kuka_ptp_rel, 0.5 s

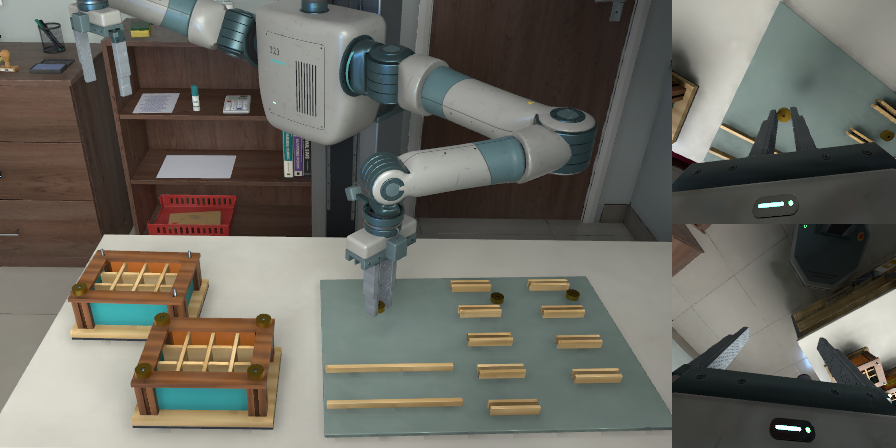R joints 119 54 -88 121 -62 102 -110, 452 -270 311, 0 0 -100, 0 100 0, 128. L joints 86 84 -89 120 -92 87 -62, 440 490 64, 0 0 -100, -99 14 0, 25. Torso joints 593. Base. Camera 1204 1005 801, -66 -54 -52, -63 77 1

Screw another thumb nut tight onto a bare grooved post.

R: PTP_REL {A1 0.11, A2 0.00, A3 0.05, A4 0.07, A5 0.11, A6 0.04, A7 0.10}
L: PTP_REL {A1 4.02, A2 -13.64, A3 0.32, A4 3.46, A5 3.13, A6 3.23, A7 33.86}
L: GRIP(0.0)
